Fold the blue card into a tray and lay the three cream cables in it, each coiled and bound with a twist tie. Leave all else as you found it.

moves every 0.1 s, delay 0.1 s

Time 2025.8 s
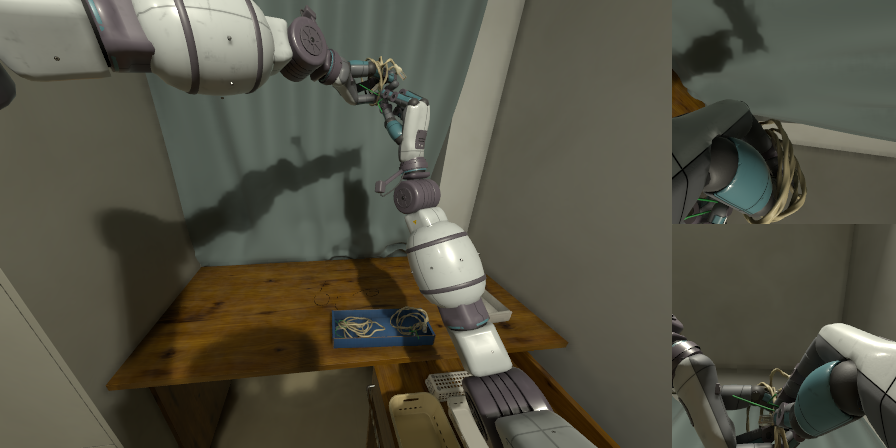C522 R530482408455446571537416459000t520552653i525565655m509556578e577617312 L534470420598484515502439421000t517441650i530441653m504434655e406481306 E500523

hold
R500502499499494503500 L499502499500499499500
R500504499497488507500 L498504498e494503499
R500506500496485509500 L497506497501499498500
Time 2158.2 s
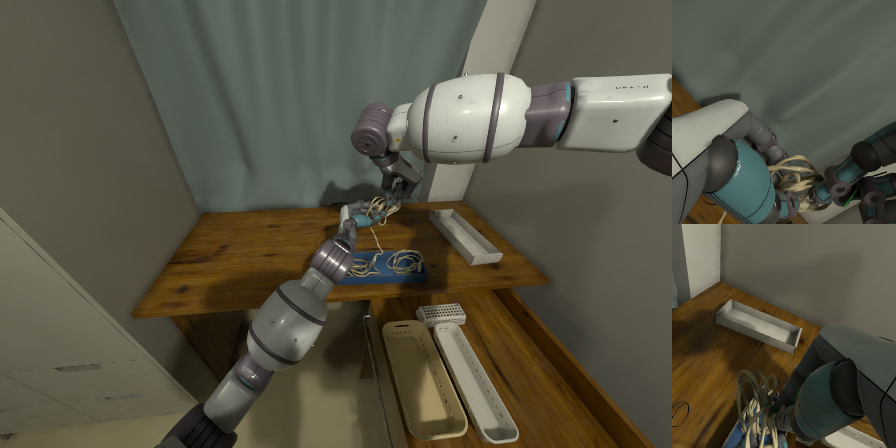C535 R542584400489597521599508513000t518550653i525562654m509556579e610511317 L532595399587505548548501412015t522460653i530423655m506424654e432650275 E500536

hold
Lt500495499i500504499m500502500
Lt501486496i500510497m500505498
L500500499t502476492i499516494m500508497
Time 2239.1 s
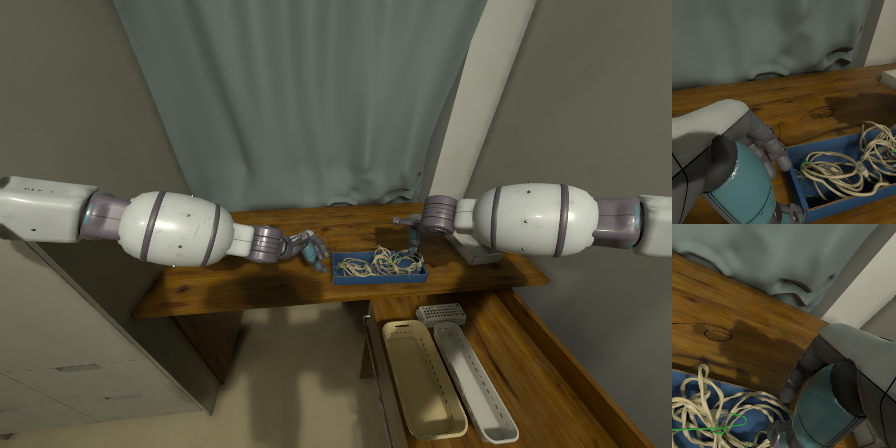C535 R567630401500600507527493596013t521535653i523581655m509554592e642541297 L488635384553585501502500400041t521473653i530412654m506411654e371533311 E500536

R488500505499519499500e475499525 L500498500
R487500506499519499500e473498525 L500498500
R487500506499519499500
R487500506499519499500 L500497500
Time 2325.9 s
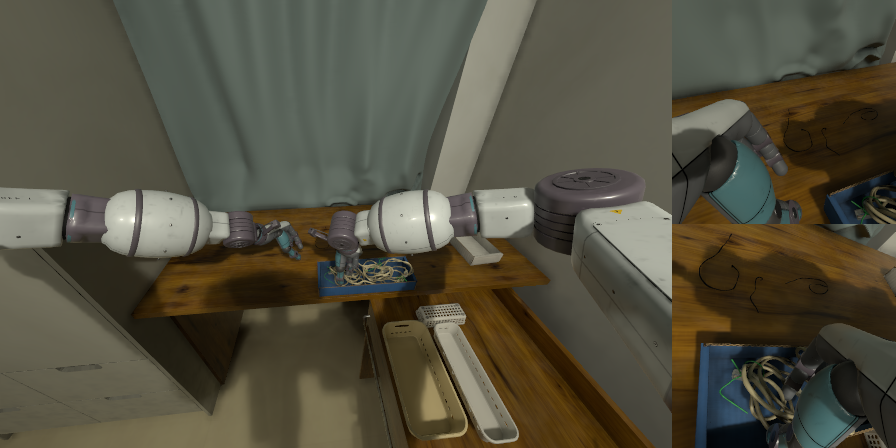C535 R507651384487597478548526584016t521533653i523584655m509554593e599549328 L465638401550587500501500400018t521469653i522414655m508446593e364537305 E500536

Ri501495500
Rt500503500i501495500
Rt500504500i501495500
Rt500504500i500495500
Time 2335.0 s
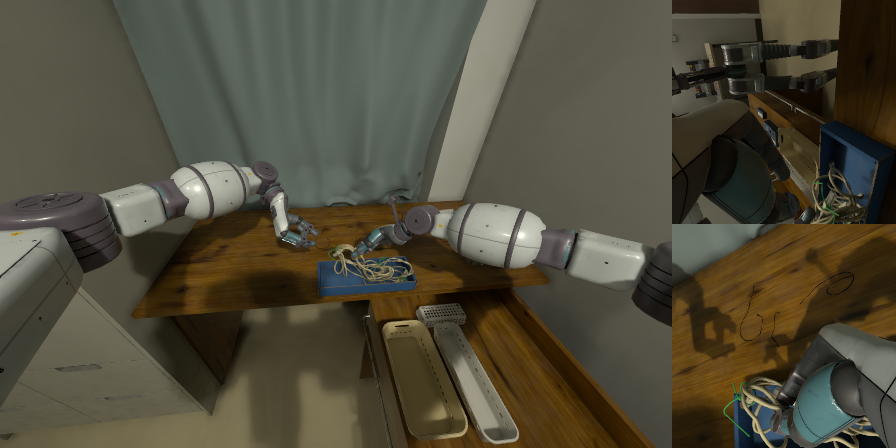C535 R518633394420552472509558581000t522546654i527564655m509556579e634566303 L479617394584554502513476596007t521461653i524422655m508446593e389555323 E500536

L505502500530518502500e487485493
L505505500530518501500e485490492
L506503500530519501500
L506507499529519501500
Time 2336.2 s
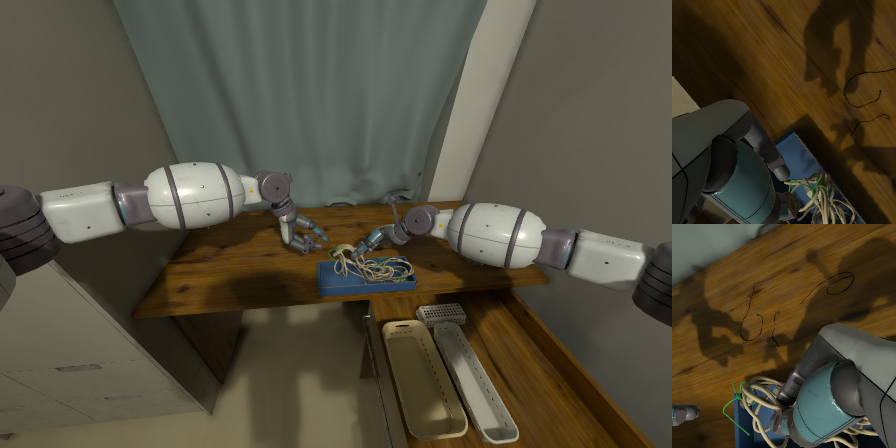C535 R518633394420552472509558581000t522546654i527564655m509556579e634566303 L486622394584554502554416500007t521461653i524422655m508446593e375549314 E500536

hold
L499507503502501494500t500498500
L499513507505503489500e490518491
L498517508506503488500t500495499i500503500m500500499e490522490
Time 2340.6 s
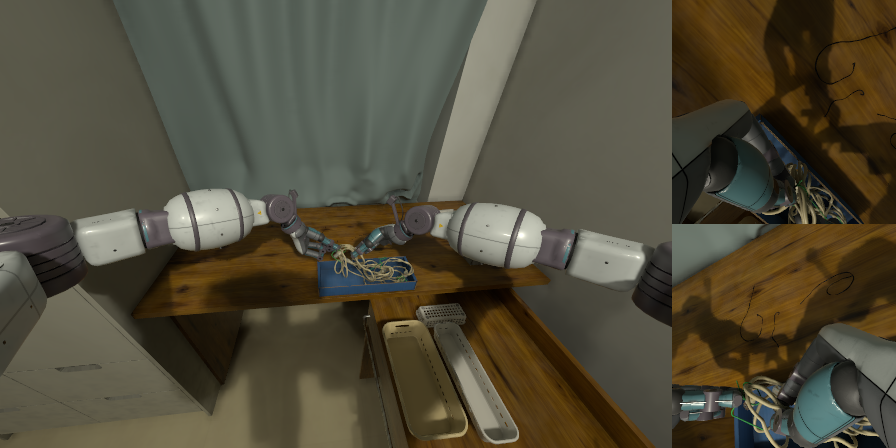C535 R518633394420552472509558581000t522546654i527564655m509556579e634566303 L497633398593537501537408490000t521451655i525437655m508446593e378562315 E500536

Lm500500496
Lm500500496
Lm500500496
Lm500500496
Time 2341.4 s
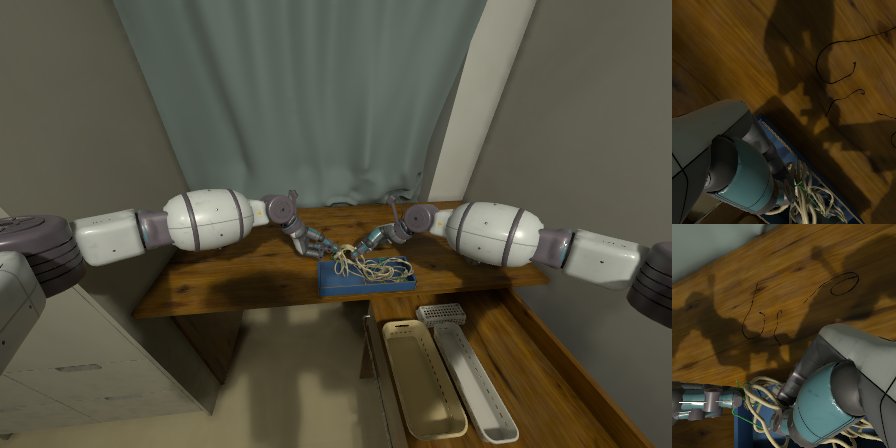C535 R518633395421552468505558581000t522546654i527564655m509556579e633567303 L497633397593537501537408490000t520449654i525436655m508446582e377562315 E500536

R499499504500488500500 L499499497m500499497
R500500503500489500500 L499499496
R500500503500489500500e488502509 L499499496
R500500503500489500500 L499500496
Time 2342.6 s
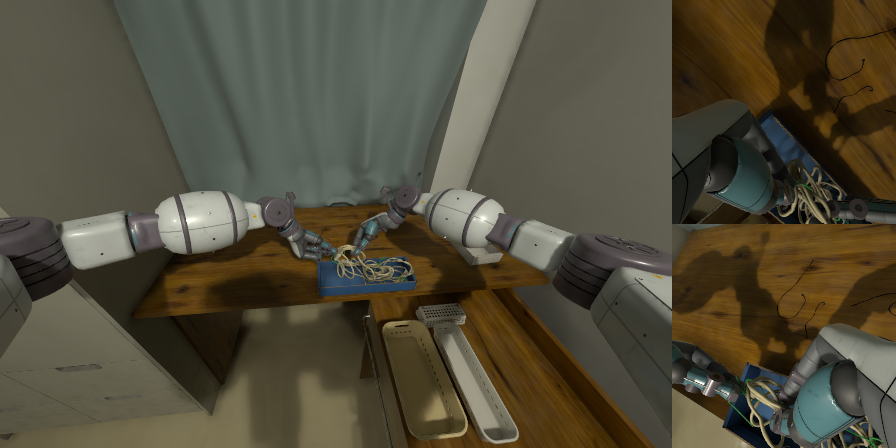C535 R518633397446552434466558574000t522546654i527564655m509556579e615573316 L495632393593537501537408490000t520449654i525436655m508445579e374561312 E500536

L500500500
hold
R501500500
hold
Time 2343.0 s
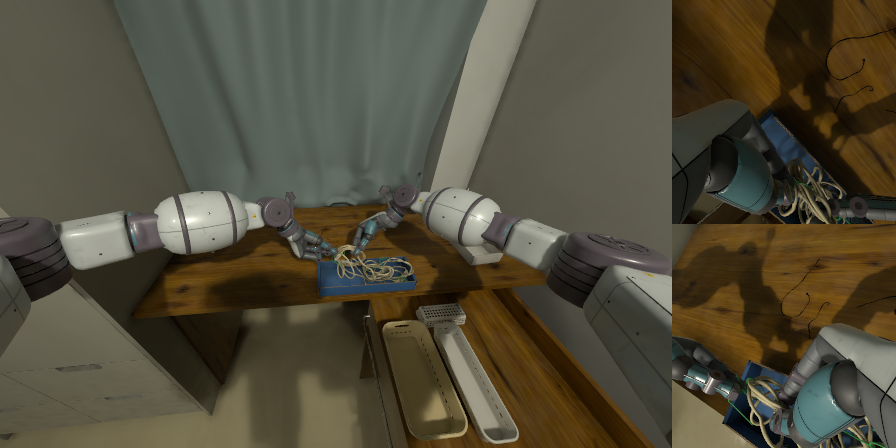C535 R518633397448552433464558573000t522546654i527564655m509556579e613573317 L495632393593537501537408490000t520449654i525436655m508445579e374561312 E500536

hold
R500501501
hold
hold
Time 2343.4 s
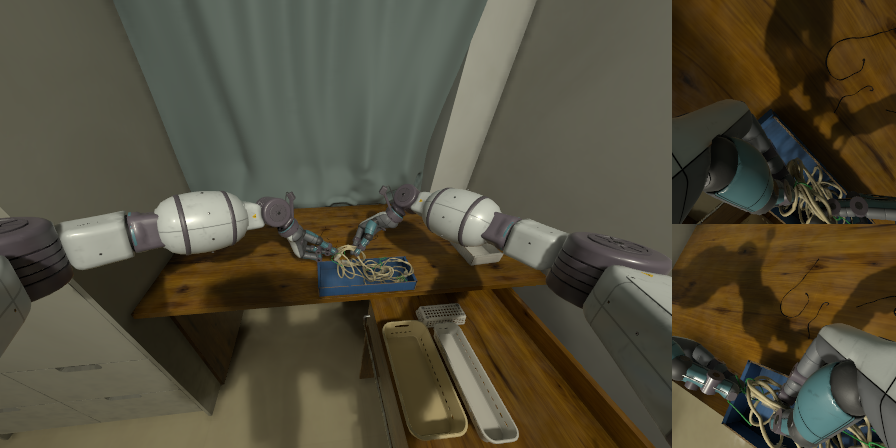C535 R518633398448552433464558573000t522546654i527564655m509556579e613573317 L495632393593537501537408490000t520449654i525436655m508445579e374561312 E500536

hold
Lt503484494i503516494m500500501
Lt502493497i501506497m500501505
Lt502505499i499494500m500502510
Lt501509500i498490500m500500508
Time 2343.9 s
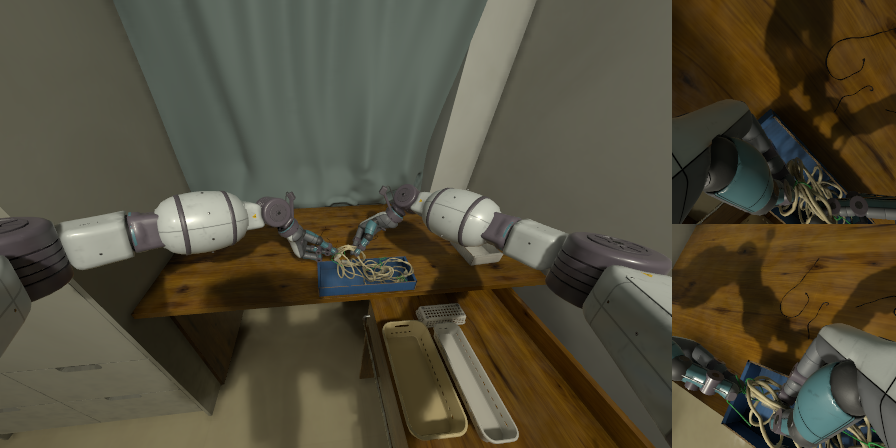C535 R518633398448552433464558573000t522546654i527564655m509556579e613573317 L495632393593537501537408490000t520449654i525435655m508445579e374561312 E500536

Lm500500508
Lm500499506
Lm500500504
Li500499500m500500502
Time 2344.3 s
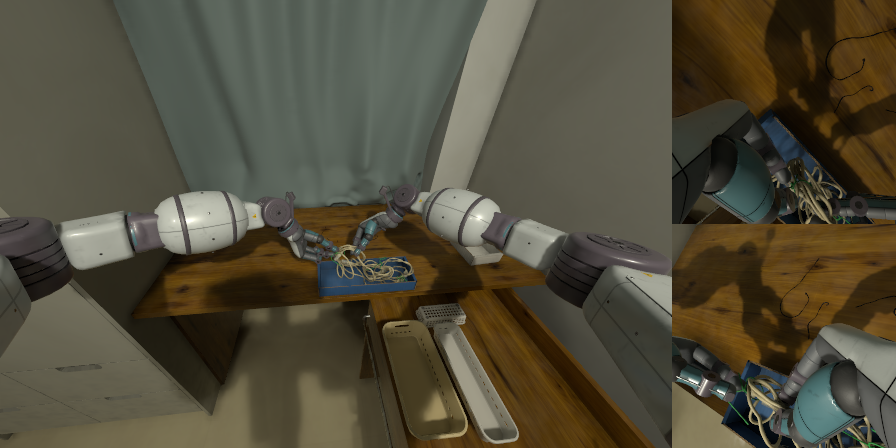C535 R518633398448552433464558573000t522546654i527564655m509556579e613573317 L495632393593537501537408490001t521458654i524426655m508446591e374561312 E500536

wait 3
L500499500
hold
L501499500
hold
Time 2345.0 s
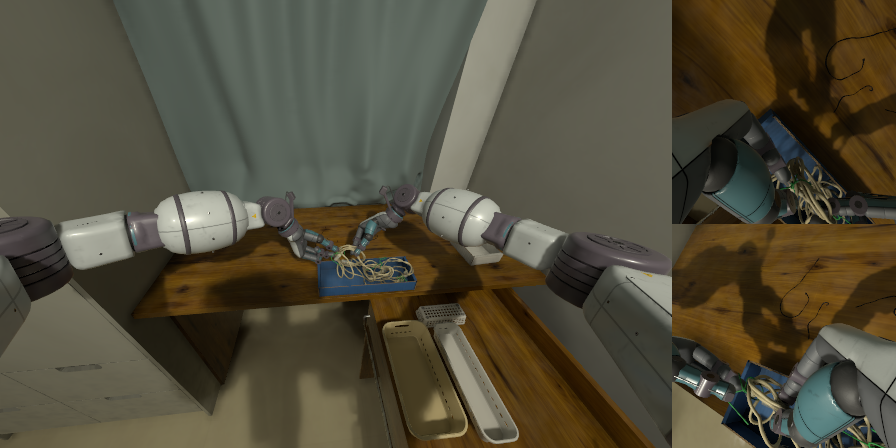C535 R518633398448552433464558573000t522546654i527564655m509556579e613573317 L495632393593537501537408490002t521458654i524425655m508446593e374561312 E500536

hold
L500499500
hold
hold
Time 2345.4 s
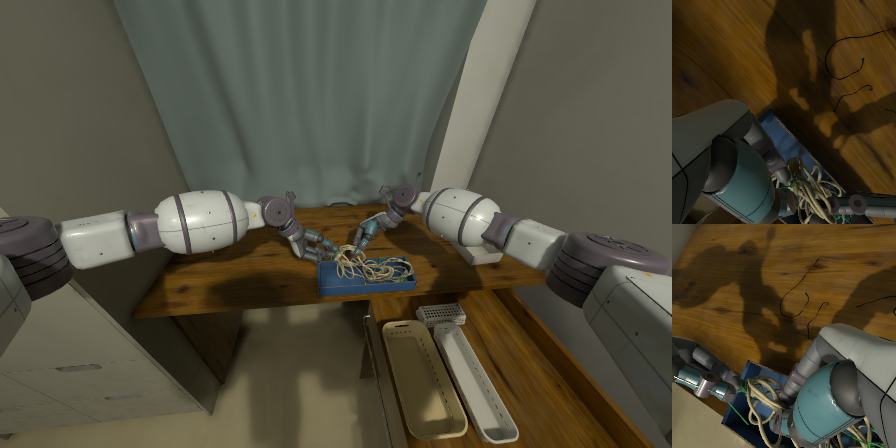C535 R518633398448552433464558573000t522546654i527564655m509556579e613573317 L495632393593537501537408490002t521458654i524425655m508446593e374561312 E500536

hold
L502502501
L504503501
L505503501
L504502501
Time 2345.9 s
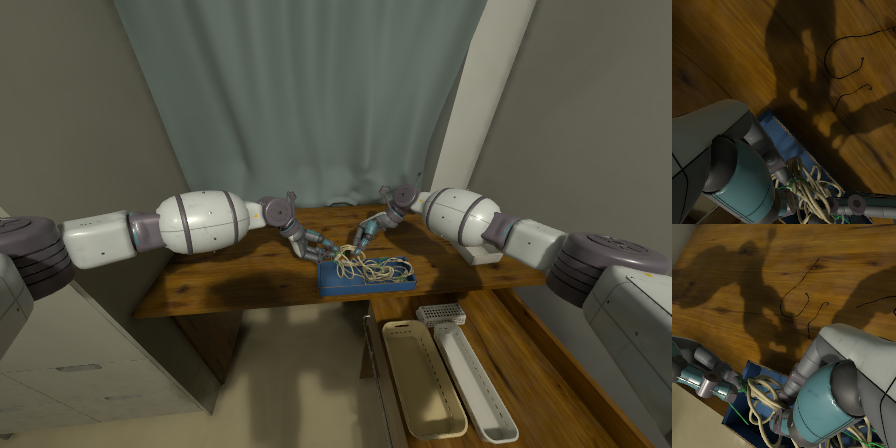C535 R518633398448552433464558573000t522546654i527564655m509556579e613573317 L496632393593537501537408490002t521458654i524425655m508446593e375561313 E500536

L504502501
L505503501
L505503501
L505503501
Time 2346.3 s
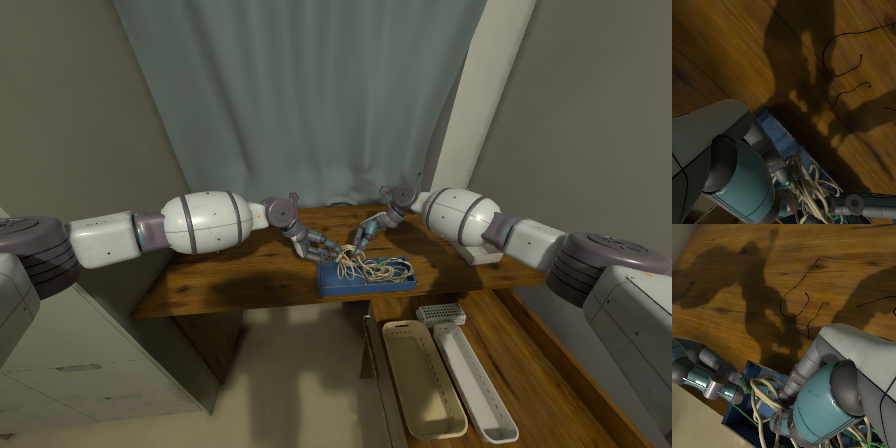C535 R518633398448552433464558573000t522546654i527564655m509556579e613573317 L498633394593537501537408490002t521458654i524425655m508446593e376562314 E500536

hold
hold
hold
hold
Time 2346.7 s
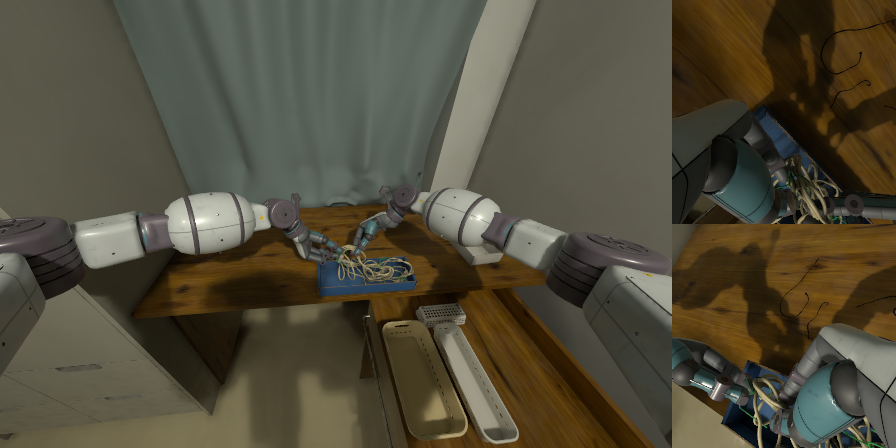C535 R518633398448552433464558573000t522546654i527564655m509556579e613573317 L499634394593537501537408490002t521458654i524425655m508446593e377562314 E500536

hold
Lt501495500
Lt500493500
hold
Lt500494500
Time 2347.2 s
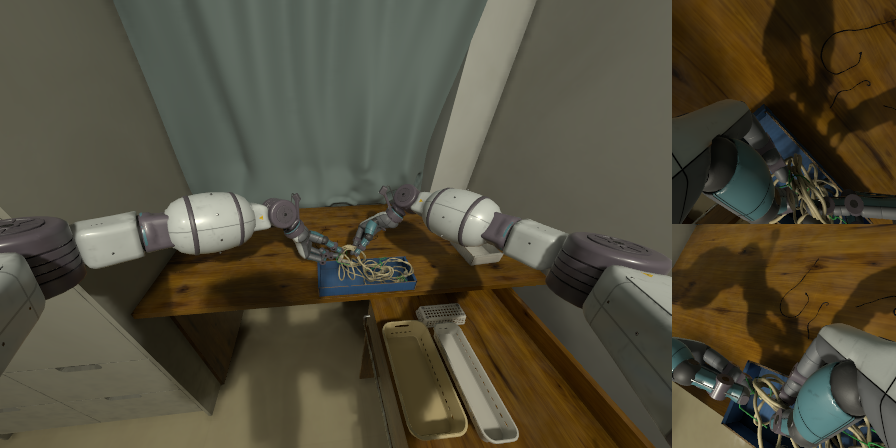C535 R518633398448552433464558573000t522546654i527564655m509556579e613573317 L499634394593537501537408490000t521455654i524425655m508446593e377562314 E500536

Lt500494500
Lt500494500
Lt500496498i500503499
L501501500t501494497i501507498m500500498
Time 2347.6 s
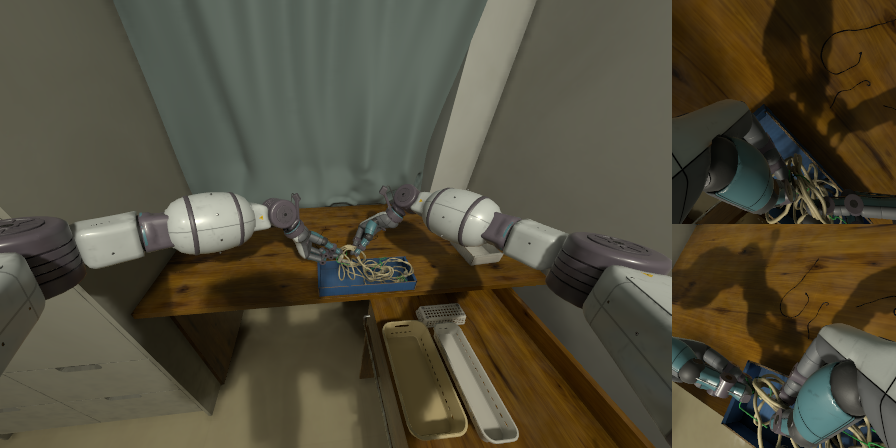C535 R518633398448552433464558573000t522546654i527564655m509556579e613573317 L499634394593537501537408490000t521448654i524425655m508446593e377562314 E500536

Lm500500496
L500501500i501506499
Lm500500497
Lm500500498
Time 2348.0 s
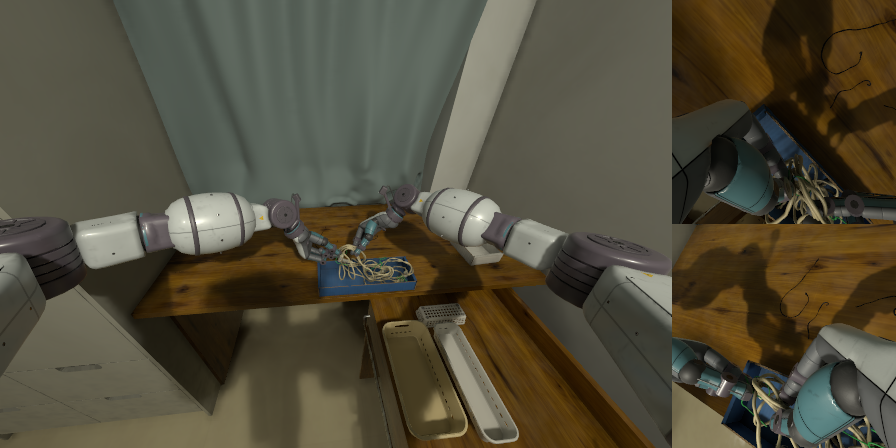C535 R518633398448552433464558573000t522546654i527564655m509556579e613573317 L499634394593537501537408490000t522444652i524428654m509446590e377562314 E500536

hold
Lm500500499
hold
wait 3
L501500500489495500500
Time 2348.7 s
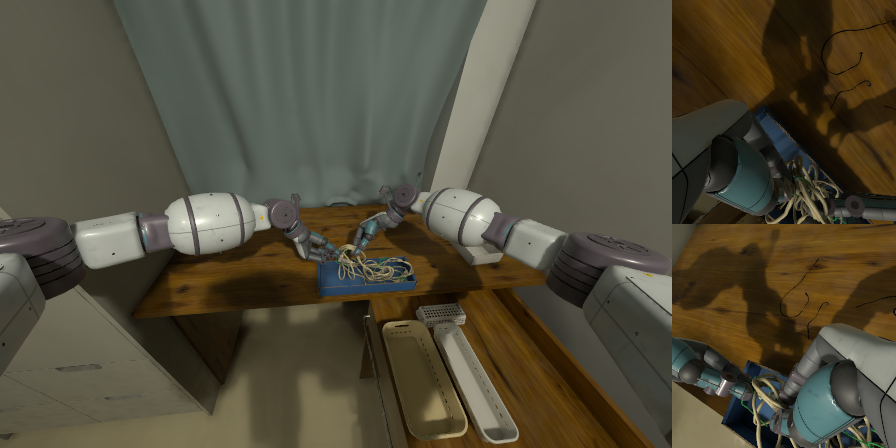C535 R518633398448552433464558573000t522546654i527564655m509556579e613573317 L499634394593537501537408490000t522444652i524429655m509446587e377562314 E500536

L501500499477491500500e514497511
L501499500471489499500
L501500501471489499500
L501499501471489500500t501496499i501505498m500500499
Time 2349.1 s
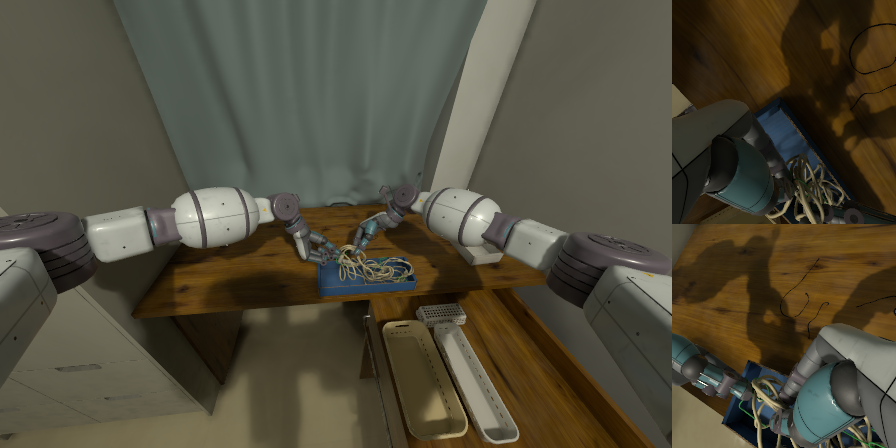C535 R518633397448552433464558573000t522546654i527564655m509556579e613573317 L499634394593537501537408512000t522444652i524429655m509446587e381562317 E500536

L500499500471489500500t501495499i501506498m500500498
L500499500470489499500i501507498
L501499500470489499500t501494498i501508498m500500498
L501499500471489499500t501493497i501509497m500500498
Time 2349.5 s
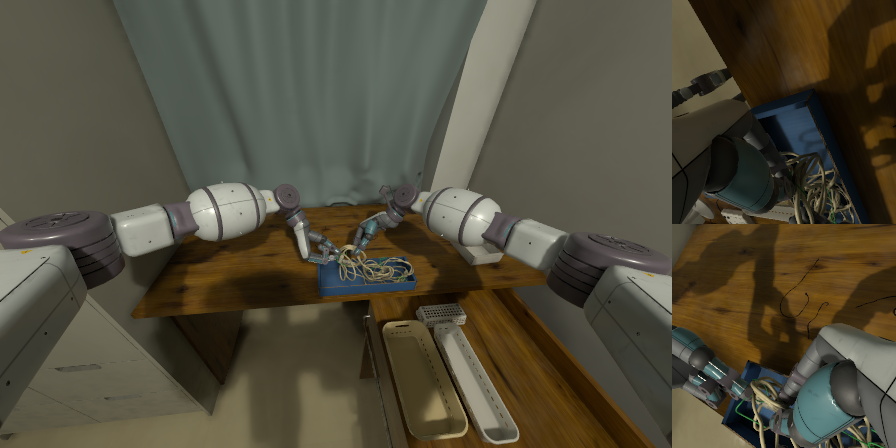C535 R518633397448552433464558573000t522546654i527564655m509556579e613573317 L499634394593538502531422554000t522444652i525429654m509446586e389564322 E500536

L501500500471489500500t501491497i501510497m500500498e521508508
L500500500471489499500i502511496m500500498
L500499501471489499500t501489496i502511496m500499498
L500501501471489499500i502512496m500499498
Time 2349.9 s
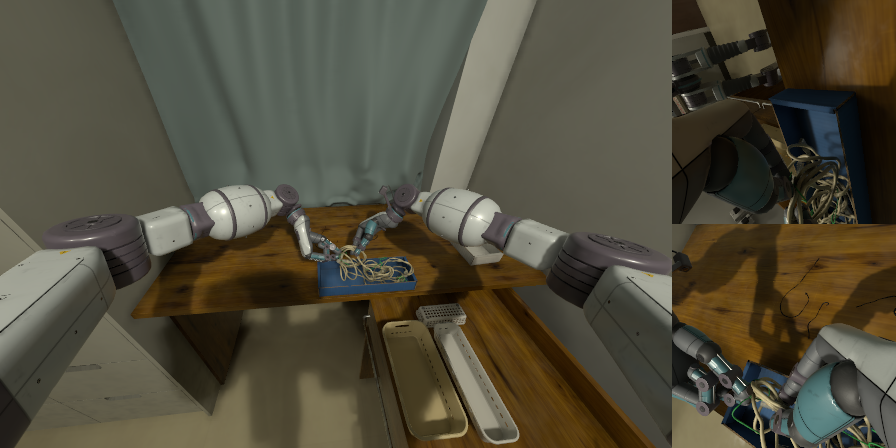C535 R518633397448552433464558573000t522546654i527564655m509556579e613573317 L499633394593538501517456588000t521444652i524429654m509445584e397568325 E500536

L500501501473489499500t502487495i502513495m500499498
L500501500483493499500t502487495i502514495m500500498
Lt502486494i502515494m500500498
L500500500499500500500m500500498
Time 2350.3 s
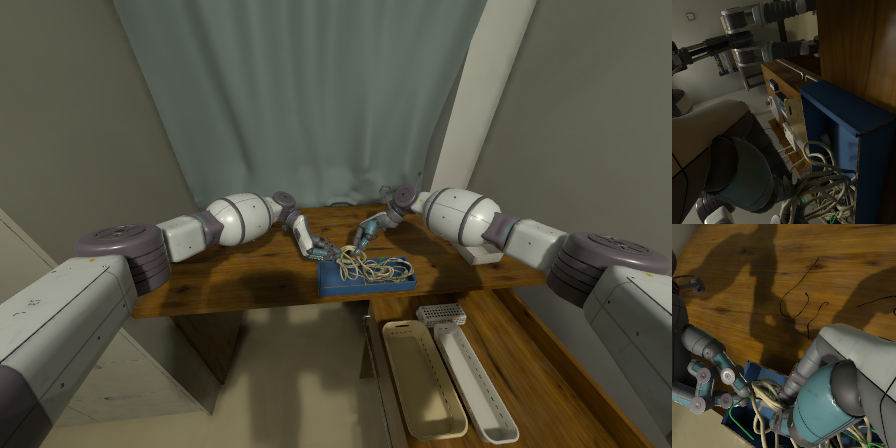C535 R518633397448552433464558573000t522546654i527564655m509556579e613573317 L499633394593538502503489599000t521444652i524429654m509444581e403574326 E500536

L500500500
hold
Lm500500499
hold
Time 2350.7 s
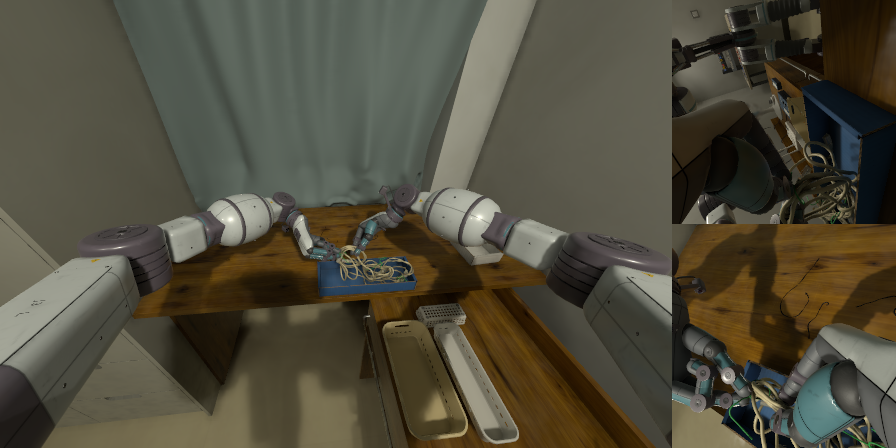C535 R518633397448552433464558573000t522546654i527564655m509556579e613573317 L499633394593538501503490599000t521443652i524429654m509444579e404574326 E500536

L500500499497499500500
L500500500488495500500
L500501500479491499500
L500501501474490499500
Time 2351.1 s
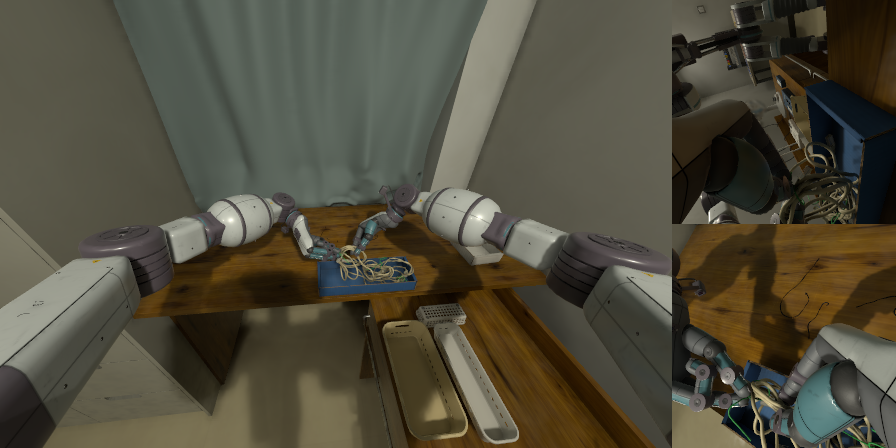C535 R518633397448552433464558573000t522546654i527564655m509556579e613573317 L499633394592538501500497600000t521443652i524429654m509444579e405575326 E500536

L500500501473490499500e508514498
L500500502473489499500
L500500501473489499500
L500501500473489499500
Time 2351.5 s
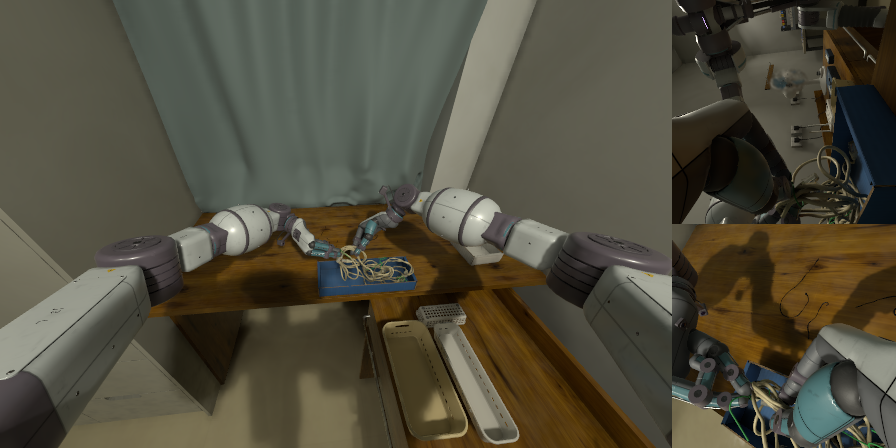C535 R518633397448552433464558573000t522546654i527564655m509556579e613573317 L499633394592538501485534593000t521443652i524429654m509444579e407581325 E500536

L500500501473489499500
L500500500473489499500
L500501500476490499500
L499501500485493499500
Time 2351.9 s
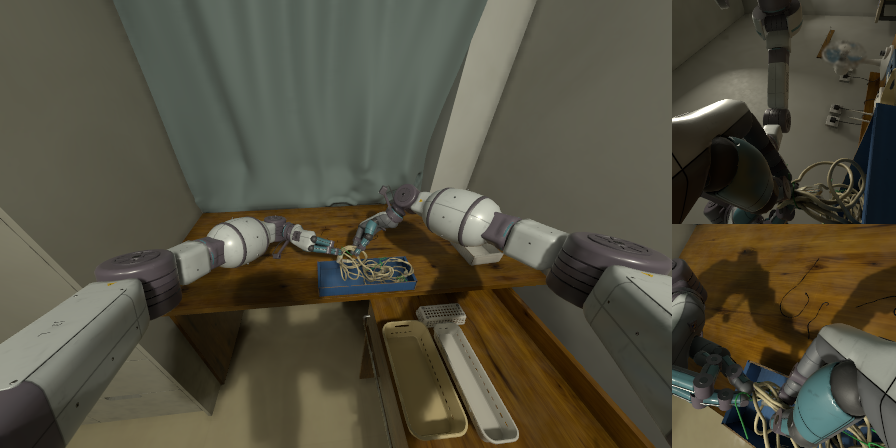C535 R518633397448552433464558573000t522546654i527564655m509556579e613573317 L500633395592538500472566569000t521443652i524429654m509444579e405588322 E500536

hold
hold
hold
hold
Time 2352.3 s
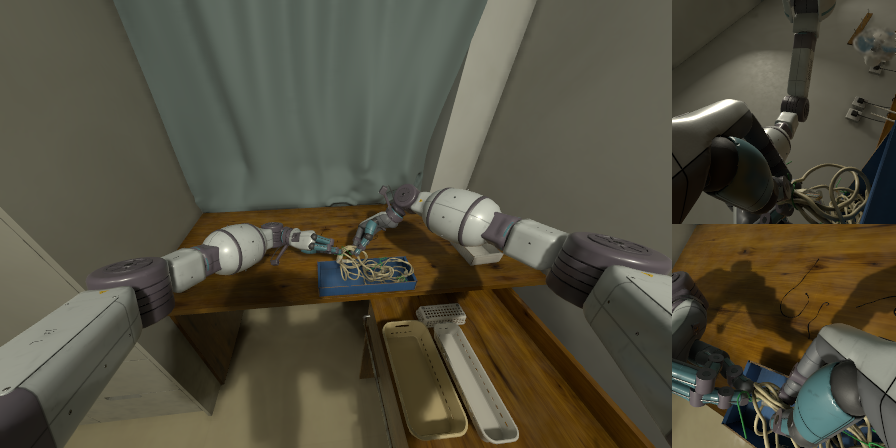C535 R518633398448552433464558573000t522546654i527564655m509556579e613573317 L499633395593538501469575558000t521443652i524429654m509444579e402590320 E500536

hold
L500500500498499500500
L500500500489496500500e494501497
L500500501480492500500
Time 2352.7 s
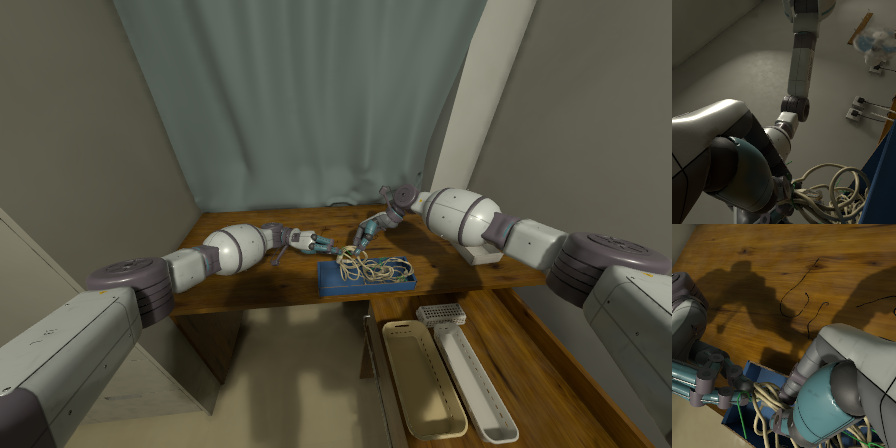C535 R518633397448552433464558573000t522546654i527564655m509556579e613573317 L499633395593538501469576557000t521443652i524429654m509444579e402590320 E500536

L499500501475490499500
L499501500473489499500
L499500500473488499500
L499500500473488499500
